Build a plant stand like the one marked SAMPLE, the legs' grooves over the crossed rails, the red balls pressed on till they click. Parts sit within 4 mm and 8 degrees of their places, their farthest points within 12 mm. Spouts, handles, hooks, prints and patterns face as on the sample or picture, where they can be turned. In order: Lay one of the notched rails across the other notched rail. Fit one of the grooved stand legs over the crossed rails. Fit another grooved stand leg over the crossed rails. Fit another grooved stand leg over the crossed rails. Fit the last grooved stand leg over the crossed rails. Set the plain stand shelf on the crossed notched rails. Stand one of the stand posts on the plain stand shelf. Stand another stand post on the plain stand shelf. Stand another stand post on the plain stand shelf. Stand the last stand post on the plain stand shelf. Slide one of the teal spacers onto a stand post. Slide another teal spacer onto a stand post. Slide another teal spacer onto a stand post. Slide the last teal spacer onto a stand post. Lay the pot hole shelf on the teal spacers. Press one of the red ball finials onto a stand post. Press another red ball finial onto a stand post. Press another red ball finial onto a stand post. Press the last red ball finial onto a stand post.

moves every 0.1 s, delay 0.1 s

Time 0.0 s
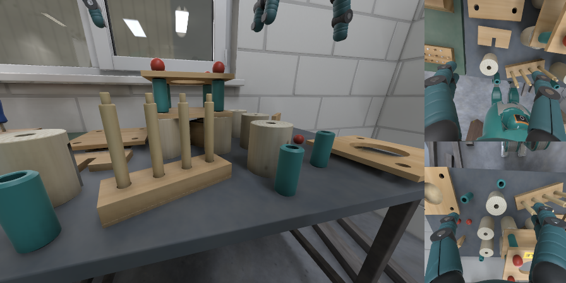C518 R537473313500600501405500468126t500425646i512574647m488574647e609431301 L436467316500600500595500532126t500575645i512426647m488426647e395422256 E482518

hold
R500498500 L500498500
R500492500e499500504 L500492500e498502504
R500485499501500500500e499496506 L501484499e497501506
R501479500e499490504 L500478499501500500500e498494504
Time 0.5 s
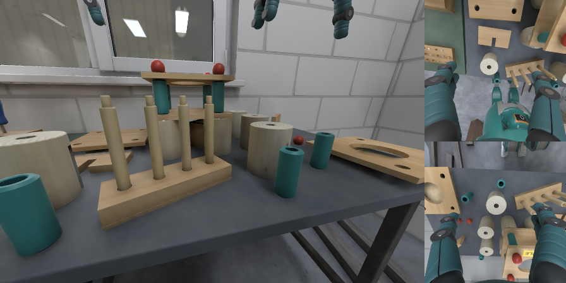C518 R537473312500600501405500467126t500425646i512574647m488574647e609433301 L437466316500600500595500532126t500575645i512426647m488426647e395424256 E482518

R501474499e497487504 L500474499e501489503
R500472499e497486504 L500472499e503487503
R500475500501500500500e498484502 L501475500e503485502
R500478500e499482499 L500478500e503483500
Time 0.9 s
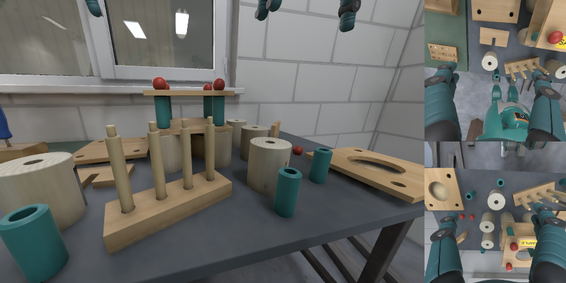C518 R537471311500600502405500468126t500425646i512574647m488574647e608437302 L437464315500600501595500532126t500575645i512426647m488426647e395429257 E482518

R500480500e500481498 L500479499501500501500e503482498
R500480499e500482498 L500480499e503482498
R500478499e499481498 L501477500e505480497
R500478500e500481497 L501478500e505480497
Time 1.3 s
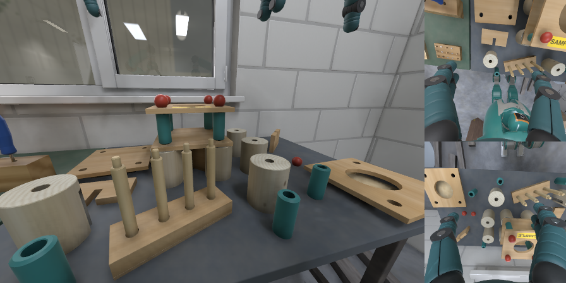C518 R538472309500600502405501467126t500425646i512574647m488574647e608439300 L438465313499600502595500532126t500575645i512426647m488426647e397432255 E482518

R501479500e501480495 L500479499e505479496
R500479500501500500500e500480495 L500479499e506479495
R500484500e499485496 L500484500e507483495
R500486500499500500500e498488496 L500488501e508486496
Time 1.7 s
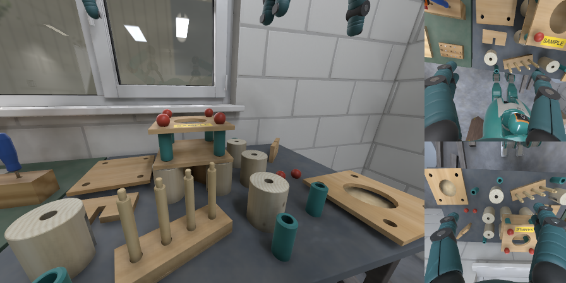C518 R538474308500600503405501468126t500425646i512574647m488574647e608442297 L438466312499600502595500532126t500575645i512426647m488426647e400434252 E482518

R500487501e498488494 L499488502500500500500e510485494
R499495502499500500500e497495496 L499497502498500499500e510492496
R499502503498500499500e496503501 L499504503e506501500
Re497506504 L499507503
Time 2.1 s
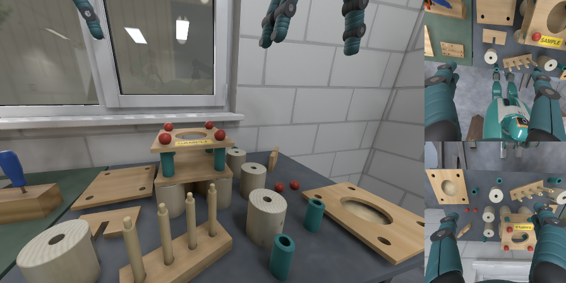C518 R538481308500600501405500467126t500425646i512574647m488574647e608449294 L438474311500600501595500532126t500575645i512426647m488426647e405440249 E482517

R500502501
hold
hold
E503503
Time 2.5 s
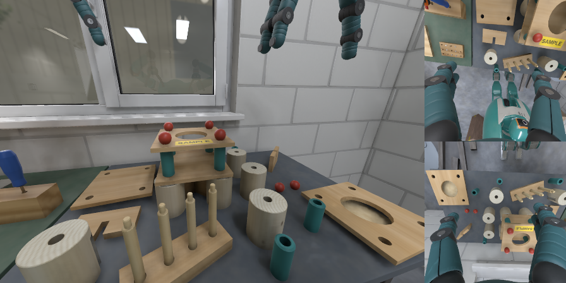C518 R538481308501600500405501468126t500425646i512574647m488574647e607450295 L438475312500600500595500532126t500575645i512426647m488426647e405441250 E482518

E521519
E547543
E568562
E568563
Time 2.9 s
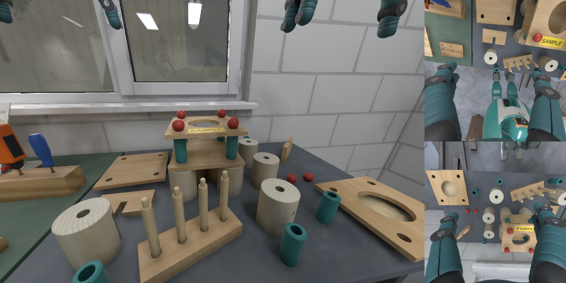C524 R547479304501600500402501478126t500425646i512574647m488574647e614447284 L448473319500600500598500521126t500575645i512426647m488426647e408439261 E488523

E547544
hold
hold
hold
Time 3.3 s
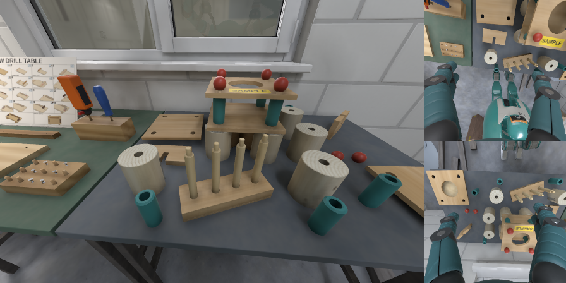C534 R561475295501600500400501498126t500425646i512574647m488574647e623443262 L467468329500600500600500502126t500575645i512426647m488426647e417434280 E500534

hold
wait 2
L505502498500497500500t500496500i500504500m500504500e502497499
L510506497500493500500t500488500i500512500m500512500e504495499
L518511495500487500500t500488500i500512500m500512500e507494500
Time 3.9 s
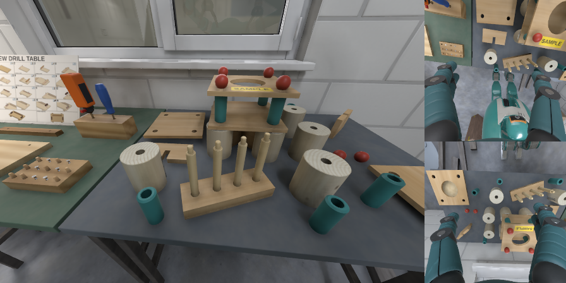C535 R562475295501600500400501499126t500425646i512574647m488574647e623443261 L468469329500600500600500503126t500574646i512427647m488427647e417434281 E500534

L526518494500482500500t500490500i500511500m500511500e510499504
L535523492500476500500t500493500i500504500m500504500
R500499500 L540527490500471500500t500495500i500504500m500504500
L543528489500468500500t500501500
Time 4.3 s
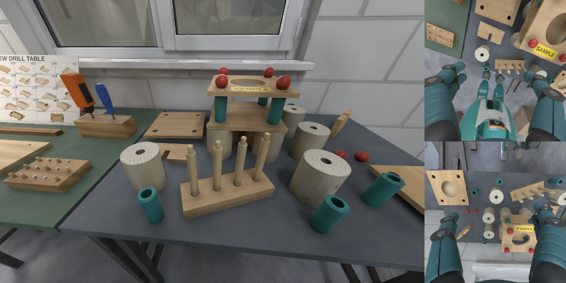C535 R562475295501600500400501499126t500425646i512574647m488574647e623443261 L479476327500600500596500529103t500560646i512441647m488441647e422433283 E500534

L545530488500467499500t500488502i500515501m500515501
L545530488500467499500t500499500i500502500m500502500
L542528489501469499500t500488500i500509500m500509500
L535524492501473500500t500504498i500495499m500495499
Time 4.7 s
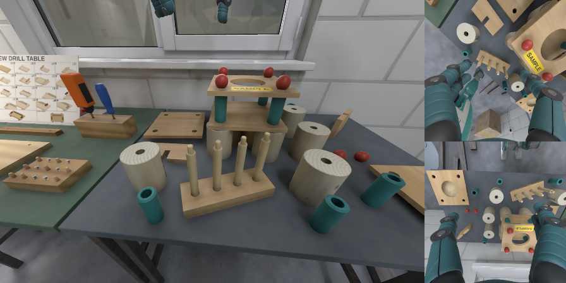C535 R562474295501600500400501499126t500425646i512574647m488574647e623443261 L499489322500600500572500570087t500553647i512449648m488449648e433437286 E500534

L529519493500478500500
L521514495500484499500
L513509497500490499500
L506504498
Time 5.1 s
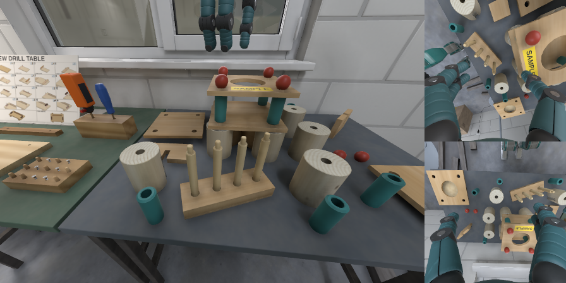C535 R562474295501600500400501499126t500425646i512574647m488574647e623443261 L511498319500600501545499589094t500556645i512445647m488445647e443439288 E500534

L502501499500499500500
hold
hold
B500500501
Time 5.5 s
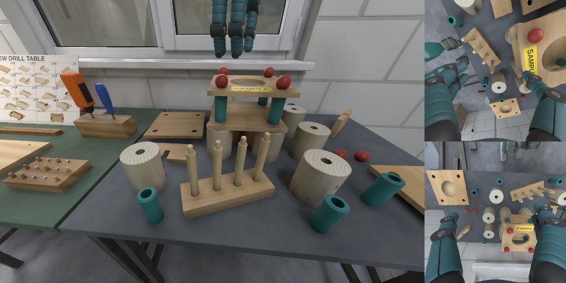C535 R562474295501600500400501499126t500425646i512574647m488574647e623443261 L513499319501600501541499591095t500557645i512445647m488445647e445440288 E500534

B504498509
B512494524
L500500502 B521491541
B528488555
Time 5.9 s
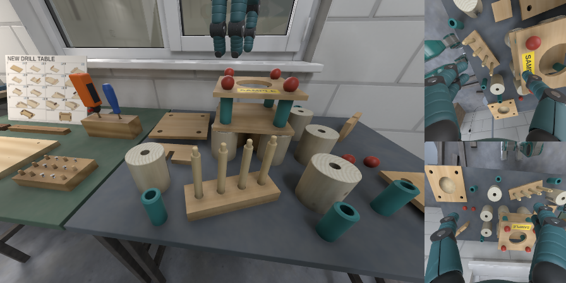C534 R562474295501600501400501499126t500425646i512574647m488574647e624443259 L513498318501600501541499591095t500557645i512445647m488445647e446440289 E500534

B532487564
B533486568
B532487566
B529488559
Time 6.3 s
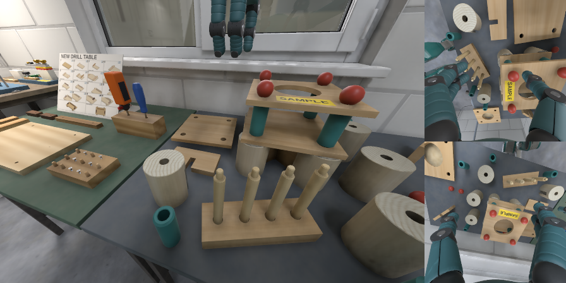C535 R562474295501600500400501499126t500425646i512574647m488574647e624443256 L513499319501600501541499591095t500557645i512445647m488445647e446440288 E500534

B523490547
B516493532
B507497515
hold
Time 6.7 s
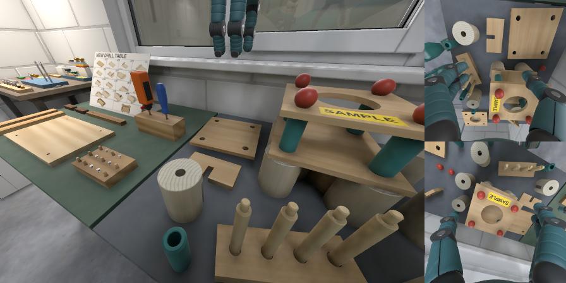C535 R562474295501600500400501499126t500425646i512574647m488574647e623443260 L513499319501600500541500591095t500557645i512445647m488445647e445440288 E500534

hold
hold
hold
hold
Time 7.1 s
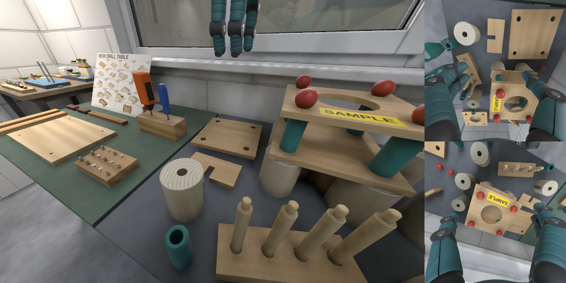C535 R562474295501600500400501499126t500425646i512574647m488574647e623443261 L513498319501600501541499591095t500557645i512445647m488445647e445440288 E500534

hold
hold
hold
hold
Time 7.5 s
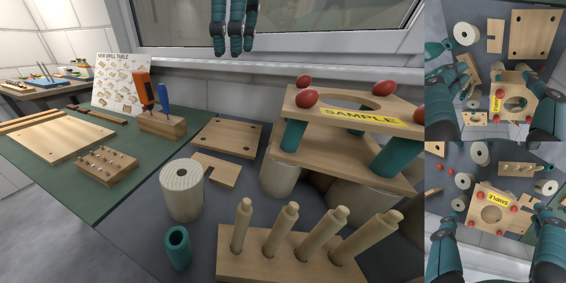C535 R562474295501600500400501499126t500425646i512574647m488574647e623443261 L513499319501600501541499591095t500557645i512445647m488445647e445440288 E500534

L500506500
L500514500
L500525500
L501535501
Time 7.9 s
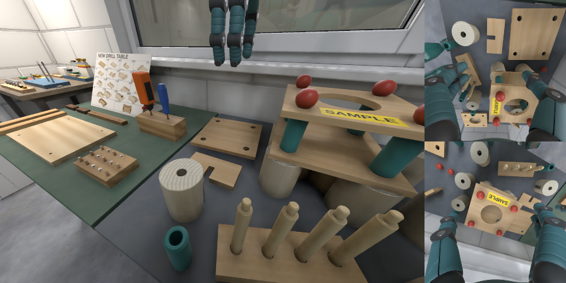C535 R562474295501600500400501499126t500425646i512574647m488574647e623443261 L513503319501600501541499591095t500557645i512445647m488445647e445441289 E500534

L501545501
L501554501
L501557500
L501559500
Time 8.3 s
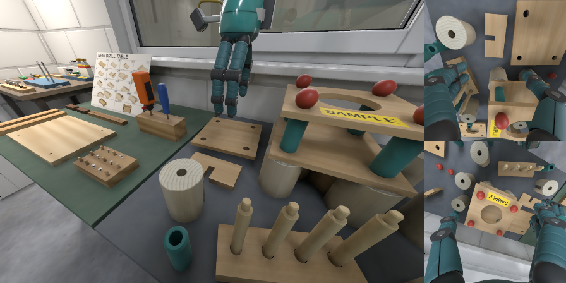C535 R562474295501600500400501499126t500425646i512574647m488574647e623443261 L514523319500600500541500591095t500557645i512445647m488445647e445451291 E500534

L501557501
L501556501
L500549500501500500500
L500540500
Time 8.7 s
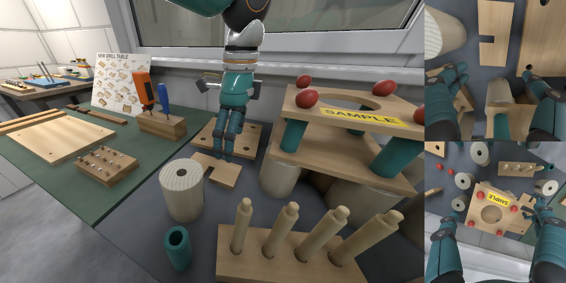C535 R562474295501600500400501499126t500425646i512574647m488574647e623443261 L514548319500600500541500591095t500557645i512445647m488445647e448466291 E500534

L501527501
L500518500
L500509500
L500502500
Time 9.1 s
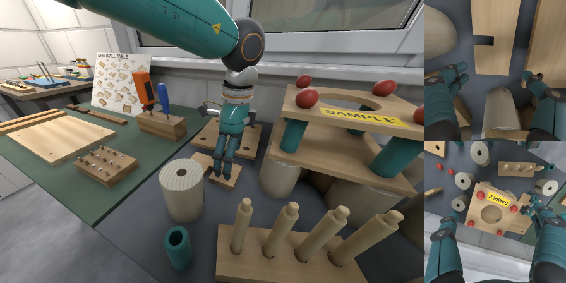C535 R562474295501600500400501499126t500425646i512574647m488574647e623443261 L514559319500600501541499591095t500557645i512445647m488445647e450474290 E500534

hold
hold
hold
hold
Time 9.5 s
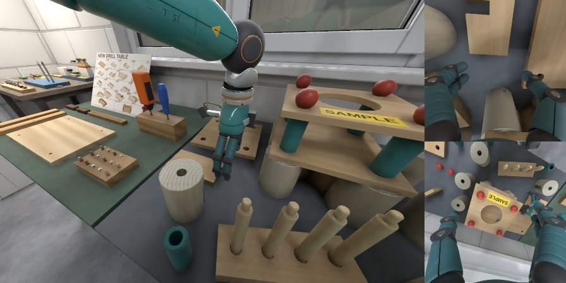C535 R562474295501600500400501499126t500425646i512574647m488574647e623443261 L514559319500600501541499591095t500557645i512445647m488445647e450474290 E500534

hold
L499494502
L497489506
L491490516
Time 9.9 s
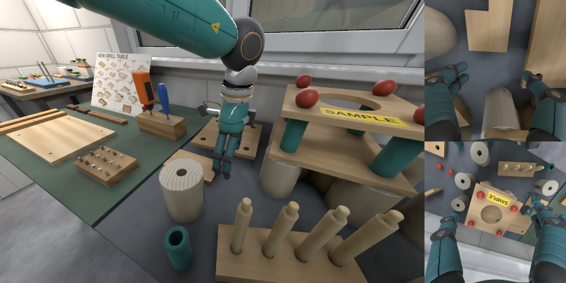C535 R562474295501600500400501499126t500425646i512574647m488574647e623443261 L514557320500600501541499591095t500557645i512445647m488445647e450473290 E500534

L483494525
L471498532
L461499532
L451499521
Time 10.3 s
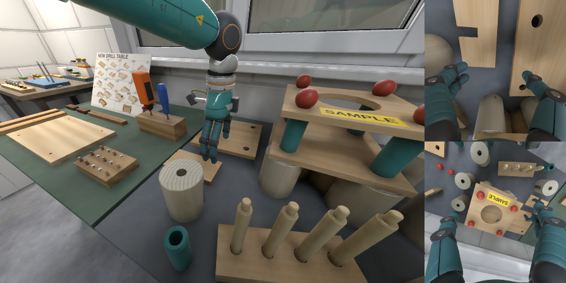C535 R562474295501600500400501499126t500425646i512574647m488574647e623443261 L504555331500600501541499591095t500557645i512445647m488445647e447472291 E500534

L449500507
L454502496
L464504491500499501500
L479508493
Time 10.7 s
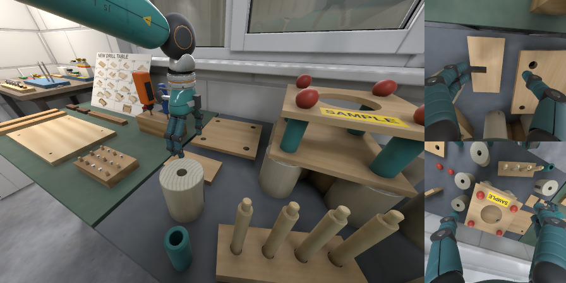C535 R562474295501600500400501499126t500425646i512574647m488574647e623443261 L484556333500600501541499591095t500557645i512445647m488445647e430471290 E500534

L491511497
L497508499
hold
hold
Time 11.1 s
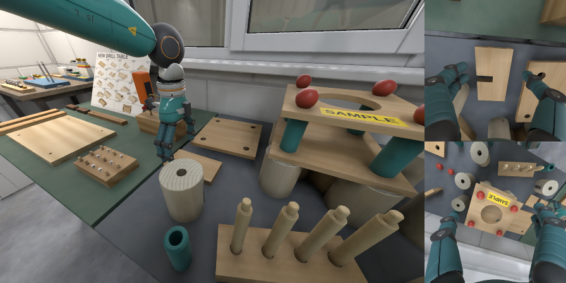C535 R562474295501600500400501499126t500425646i512574647m488574647e623443261 L480559331500600501541499591095t500557645i512445647m488445647e425472289 E500534

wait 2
R495502502499499501500t500508500i500492500m500492500 L497504501
R489505504498497503500t500512500i500488500m500488500e496500505 L493508502
R480509506496494506500t500511500i500489500m500489500e493499508 L491516503
R472511509495492509500t500509499i500490499m500490499e489504514 L492521503t500492500i500504500m500504500
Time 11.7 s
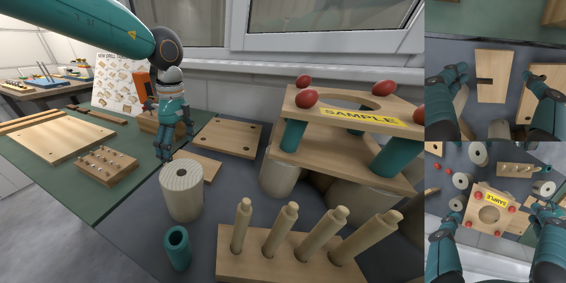C535 R559475295499600498400499497117t500432646i512566647m488566647e622443263 L478561332500600501541499591095t500557645i512445647m488445647e425473288 E500534

R463516512494489511500t500507500i500489500m500489500e484513521 L495521502t500486500i500512500m500512500
R457520515494487513500t500506500i500489500m500489500 L499515501i500512500m500512500
R453521516494486515500t500506500i500488500m500488500 L500507501t500501500i500501500m500501500
R452522516494486516500t500507500i500489500m500489500 Lt500498500i500501500m500502500
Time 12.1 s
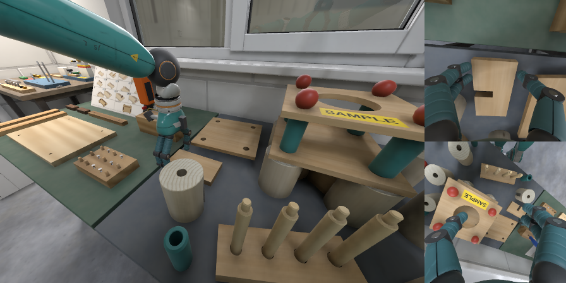C535 R544482300484598488403482482094t500442646i512553647m488553647e615448271 L476569333500600501541499591076t500546645i512453647m488453647e426478288 E500534

R452521516495487517500t500507500i500489500m500489500 Lt500490500i500506500m500507500
R451522516495487518500t500508500i500488500m500488500 Lt500482499i500513500m500513500
R453522515496488518500t500509500i500488500m500488500e472527518 Lm500513500
R455520514497489517500t500509500i500488500m500488500 Lt500483498i500514499m500515499
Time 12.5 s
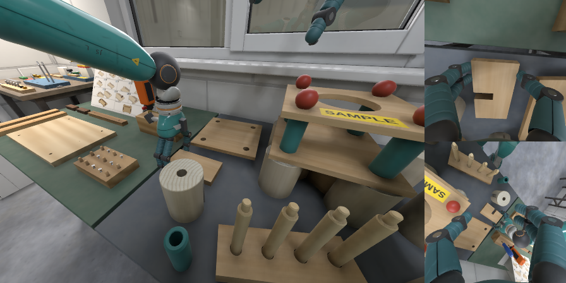C535 R522492306465590474416457466072t500450646i512540647m488540647e603461281 L476570332500600501541499591076t500546646i512453647m488453647e426479287 E500534

R461517512498491515500t500509500i500495500m500495500 Lt500482498i500515499m500515499
R468515510499492513500t500510500i500495500m500495500 L500498500i500514499
R478511507500495509500t500512500 L500493500
R486506504500497505500t500502499i500496499m500496499 L500485500
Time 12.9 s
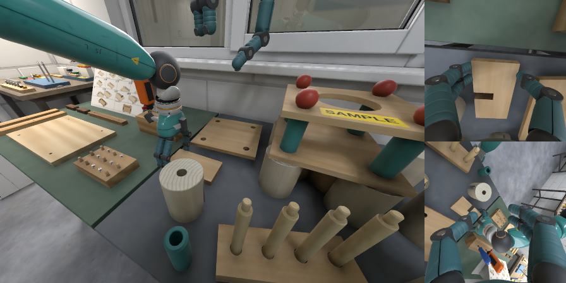C535 R504499311450579464434439457052t500462646i512530647m488530647e591471287 L476569332500600501541499591075t500546646i512454647m488454647e426478288 E500534

R494502502500499503500t500506498i500493498m500493498 L500473500
R498501501t500503500i500499500m500499500 L501462499
Rt500509498i500496499m500496499 L502452498501502498500e487469499
Rt500501501i500503501m500503501 L502448496502503496500e481466496
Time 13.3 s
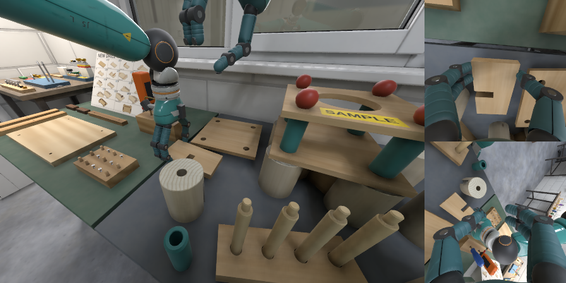C535 R500501312447576462439435455039t500469645i512525646m488525646e588473288 L476558332499600501541499591075t500546646i512454647m488454647e423472288 E500534

Rt500500501 L501452492505506492500
Rt500498501 L502460489508509488500
L502468487512511485500
Ri500501500m500501500 L503473484515513484500
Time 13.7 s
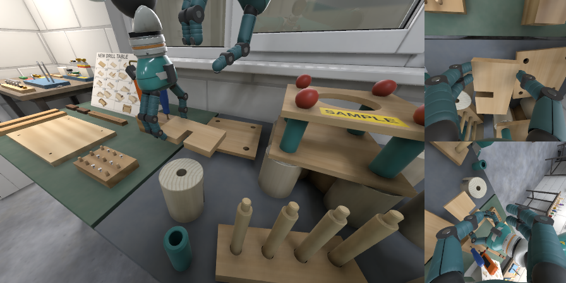C535 R500501312447576462439435455039t500471646i512527647m488527647e588473288 L477538329511599509548487587075t500546646i512454647m488454647e411459284 E500534

L503474481517514483500
L503473482518514483500
L503474482519513484500
L504475483519512485500
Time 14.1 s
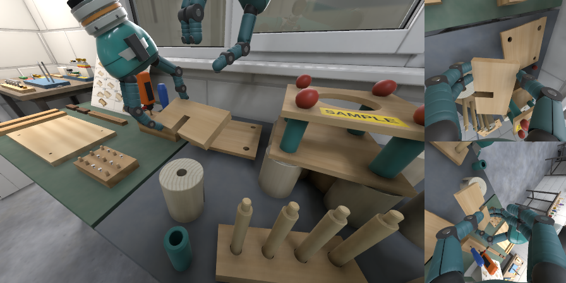C535 R500501312447576462439435455040t500471645i512528647m488528647e588473288 L479526323537588528556454569075t500546646i512454647m488454647e393456273 E500534

L504478485517510487500
L503482488515508489500
L502488491511506492500
L501492494507504495500
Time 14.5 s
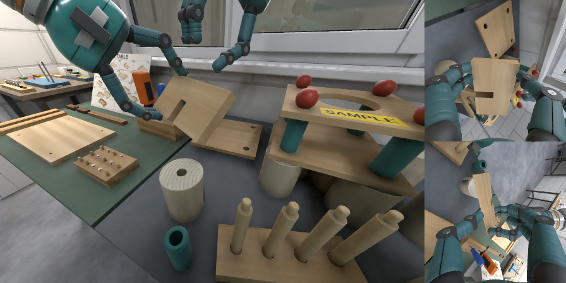C535 R500501312447576462439435455040t500471645i512528647m488528647e588473288 L481516317558570543554428544075t500546646i512454647m488454647e382458261 E500534

hold
hold
hold
hold
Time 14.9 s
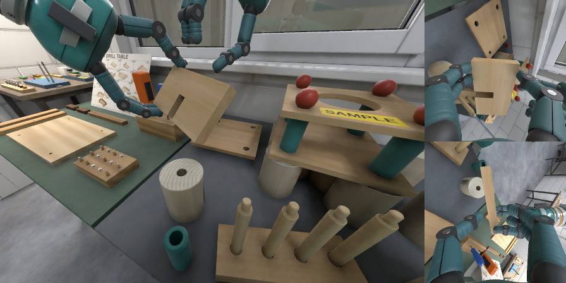C535 R500501312447576462439435455040t500471645i512528647m488528647e588473288 L482514315562564545552423537075t500546646i512454647m488454647e380458259 E500534

hold
R499506499501498500500
R498512498502497501500t500504500i500496500m500496500
R495518495501497501500t500505500i500495500m500495500
R491521493501497501500t500505500i500495500m500495500 L500499500
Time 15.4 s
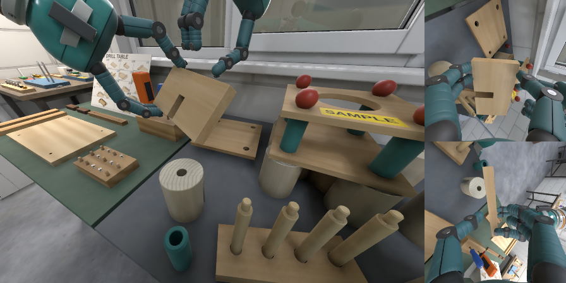C535 R500503312448576462440435453039t500471645i512527647m488527647e588475288 L482514315562564545552423537075t500546646i512454647m488454647e380458259 E500534

R490519492t500505500i500495500m500495500
R492512494t500505500i500495500m500495500e499503500
R496506497t500505500i500495500m500495500e500499500
Rt500505500i500495500m500495500
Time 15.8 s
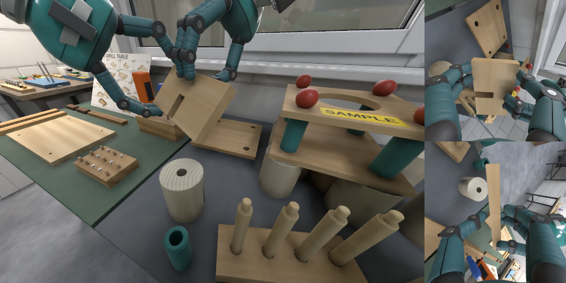C535 R496510309448576461442435451026t500478645i512521647m488521647e587479287 L482513315562564545552423537075t500546646i512454647m488454647e380458259 E500534

Rt500505500i500495500m500495500
Rt500505500i500495500m500495500
Rt500505500i500495500m500495500
Rt500501500i500499500m500499500
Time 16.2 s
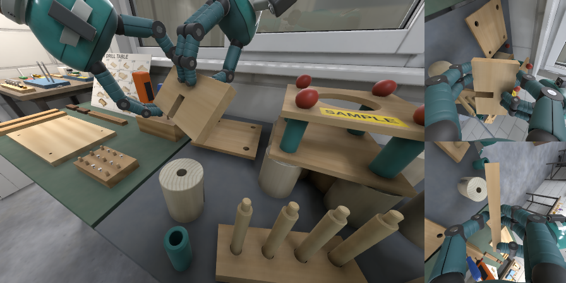C535 R496511309448576462442435451015t500484646i512516647m488516647e587479287 L482514315562564545552423537075t500546646i512454647m488454647e380458259 E500534

Rt500507497i500495498m500495498
Rt500513494i500490496m500490496
Rt500516492i500487494m500487494
Rt500515493i500488495m500488495
Rt500516493i500487495m500487495
hold
Lt500487499i500511500m500511500
Lt500495500i500504500m500504500
L499499500t500501500i500499500m500499500
Lt500502500i500498500m500498500
L499499500t500503500i500497500m500497500
L496496498t500504500i500496500m500496500
